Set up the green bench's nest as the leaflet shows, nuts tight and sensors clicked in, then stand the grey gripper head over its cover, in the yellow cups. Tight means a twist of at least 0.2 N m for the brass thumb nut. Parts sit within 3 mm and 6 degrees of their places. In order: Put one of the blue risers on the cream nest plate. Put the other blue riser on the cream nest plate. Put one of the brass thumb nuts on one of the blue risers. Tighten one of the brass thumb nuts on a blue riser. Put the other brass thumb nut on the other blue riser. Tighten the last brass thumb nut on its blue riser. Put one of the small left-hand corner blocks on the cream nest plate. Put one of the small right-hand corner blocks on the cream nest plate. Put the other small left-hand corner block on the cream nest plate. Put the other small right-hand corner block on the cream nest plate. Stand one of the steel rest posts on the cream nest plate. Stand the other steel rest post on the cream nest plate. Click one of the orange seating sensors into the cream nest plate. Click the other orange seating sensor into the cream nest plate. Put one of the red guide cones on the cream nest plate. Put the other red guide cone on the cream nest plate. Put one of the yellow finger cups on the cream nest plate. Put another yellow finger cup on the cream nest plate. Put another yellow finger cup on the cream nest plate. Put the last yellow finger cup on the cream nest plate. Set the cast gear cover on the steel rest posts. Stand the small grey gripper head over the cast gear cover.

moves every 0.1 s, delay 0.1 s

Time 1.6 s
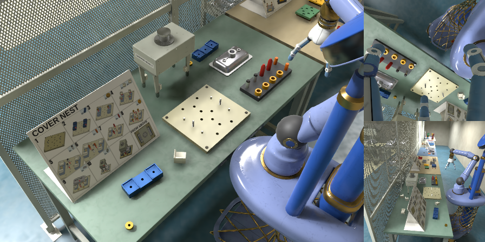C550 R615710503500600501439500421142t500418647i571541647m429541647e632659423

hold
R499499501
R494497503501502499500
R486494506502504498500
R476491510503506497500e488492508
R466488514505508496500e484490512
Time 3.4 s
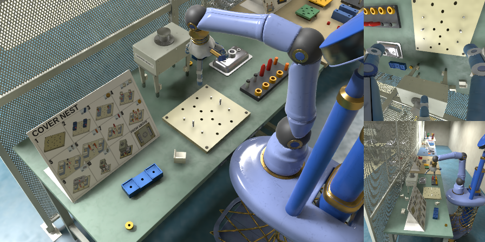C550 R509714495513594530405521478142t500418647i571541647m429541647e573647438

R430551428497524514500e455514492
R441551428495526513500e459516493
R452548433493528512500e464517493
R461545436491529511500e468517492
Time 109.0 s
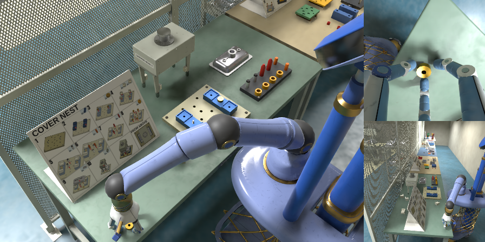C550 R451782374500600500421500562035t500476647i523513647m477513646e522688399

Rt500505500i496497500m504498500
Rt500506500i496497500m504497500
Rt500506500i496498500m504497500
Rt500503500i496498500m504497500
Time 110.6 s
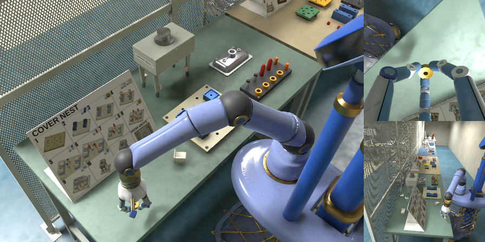C550 R458768388499600500405499532019t500485646i516508646m483510646e530674408

R527493552500454499500
R526493549500452499500
R525494547500451499500
R523495544500452499500
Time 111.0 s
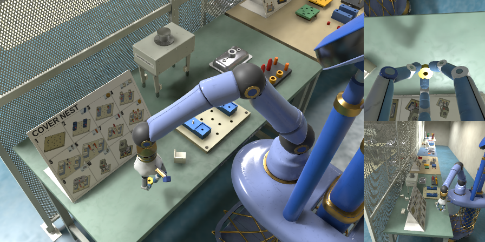C550 R469765409499600499406499467019t500485646i516508646m483510646e538663422

R523495543500453499500
R522494543500452499500
R522494542500452500500
R522495542500453500500
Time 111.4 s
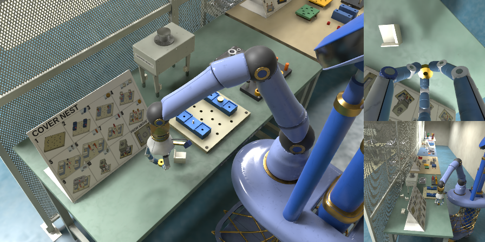C550 R477763425500600499441499419019t500485646i516508646m483510646e547657433

R522495542501453499500i474489484m525483482
R522495543501452499500
R523494544500452499500e519493511
R524494546500453500500
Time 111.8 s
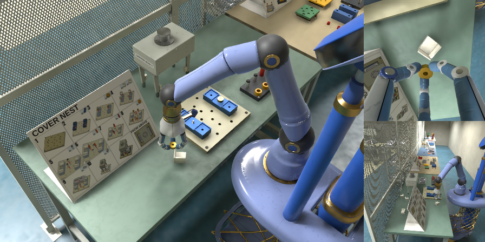C550 R487761445500600500515500401019t500485646i515509646m483510646e555654441

R525494550500453500500
R526494551500455500500
R526495551500461499500
R525499548501467499500i477484484m528489482
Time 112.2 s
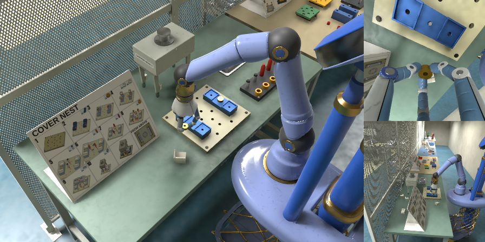C550 R497759463500600500567500425019t500485646i514512646m482507646e564652446

R520511537501475500500e509504524
R514521525500482500500i479482484m530491482e509509535
R507519513500491500500e506510530
R501512504e502506517
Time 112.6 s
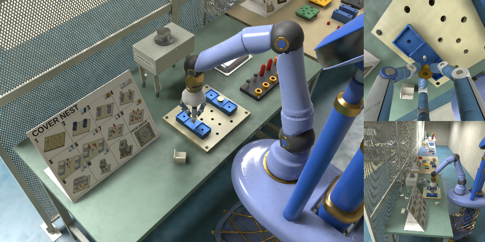C550 R506764480500600500590500457019t500485646i514511646m482507646e568653455

R500505499
hold
hold
Rt500517491i476491486m521485486
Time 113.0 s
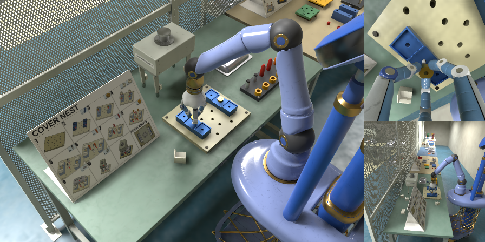C550 R506766481500600500591500458019t500485646i518506646m486513645e569655460

R499500500t500513494i479496490m515486491
R498504501500500501500i477497490m514486491
R497507502500500502500m515486490e500504509
R498508502e501505511
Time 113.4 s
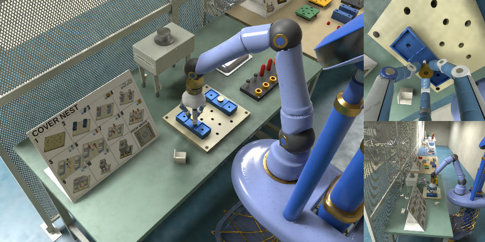C550 R505767481499600500591501458019t500485646i517508646m484511646e568655460

R499508501e501505509
R500508500i481491489m519489488e500504508
R500508500e499504508
Rt500514493i482489489m522490488
